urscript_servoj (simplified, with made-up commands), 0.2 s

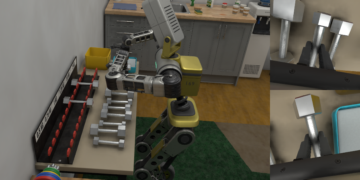R joints 70 100 -80 122 83 -67 20, 341 -424 68, 24 2 -97, 8 -100 0, 19. L joints 81 -16 -88 83 74 -86 100, 320 -197 69, 9 -14 -99, 1 -99 14, 19. Torso joints 372. Base. Camera 223 1333 942, 0 -86 -52, -100 -3 5
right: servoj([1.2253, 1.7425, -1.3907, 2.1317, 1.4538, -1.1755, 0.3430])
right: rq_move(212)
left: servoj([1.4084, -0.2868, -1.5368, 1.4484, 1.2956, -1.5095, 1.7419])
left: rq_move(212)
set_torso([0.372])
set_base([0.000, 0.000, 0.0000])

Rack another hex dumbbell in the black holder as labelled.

right: servoj([1.3032, 1.7119, -1.2687, 2.1690, 1.5271, -1.3521, 0.3958])
right: rq_move(254)
left: servoj([1.4899, -0.2377, -1.4481, 1.5071, 1.3707, -1.5851, 1.7400])
left: rq_move(254)
set_torso([0.374])
set_base([0.000, 0.000, 0.0004])
